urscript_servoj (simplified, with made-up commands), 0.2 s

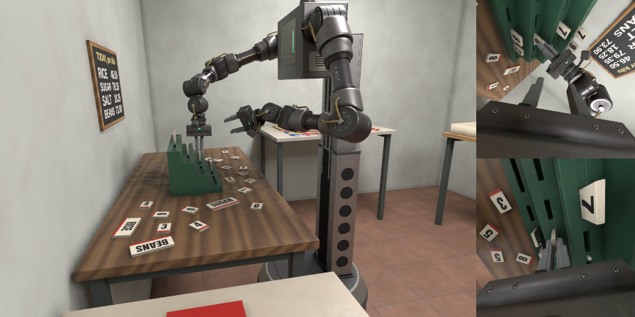R joints 73 -1 -103 63 -67 -11 -120, 541 -20 119, 4 4 -100, 100 5 5, 7. L joints -3 35 -51 129 12 -28 -48, 402 72 243, 73 -62 -27, 46 17 87, 46. Torso joints 920. Base. Camera 520 1291 419, -11 -96 -25, -99 13 -4
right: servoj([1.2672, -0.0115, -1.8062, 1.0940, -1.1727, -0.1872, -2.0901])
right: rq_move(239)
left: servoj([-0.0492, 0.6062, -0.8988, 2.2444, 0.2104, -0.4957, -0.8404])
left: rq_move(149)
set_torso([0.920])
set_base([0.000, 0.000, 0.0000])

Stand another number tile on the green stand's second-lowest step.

right: servoj([1.2704, -0.0699, -1.8239, 0.9819, -1.2099, -0.1279, -2.1219])
right: rq_move(255)
